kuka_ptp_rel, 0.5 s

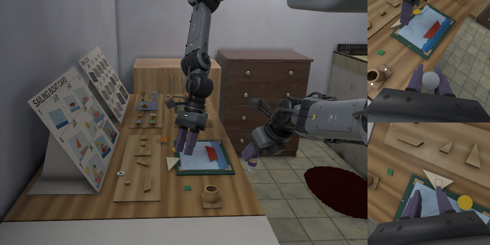R joints 63 43 -124 105 -15 -29 -83, 352 -149 51, 24 30 -92, 57 -81 -12, 36. L joints 15 40 -98 118 15 -42 -158, 170 -22 96, 27 -57 -78, -90 -44 0, 29. Torso joints 617. Base. Camera 423 813 508, -7 -93 -35, -100 6 2

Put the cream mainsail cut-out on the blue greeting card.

R: PTP_REL {A1 5.25, A2 -9.06, A3 -0.47, A4 -14.16, A5 -11.66, A6 23.59, A7 -24.37}
L: PTP_REL {A1 -0.01, A2 0.05, A3 -0.02, A4 0.19, A5 0.05, A6 -0.13, A7 -0.06}
L: GRIP(15.5)
SET_torso({t1 -1.0})
